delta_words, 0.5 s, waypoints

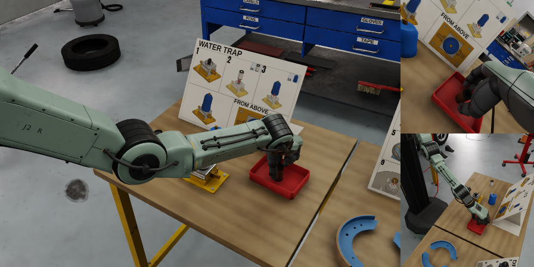R 180 775 789, 0 100 0, 50 0 86, 46, tips 19 23 148, 31 88 150, 8 89 150, -13 48 76. Camera 824, -4 62 78, 100 7 0

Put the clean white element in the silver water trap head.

R left 20 up 46 away 4 open 5t501498500i500503500m501503500r500501503
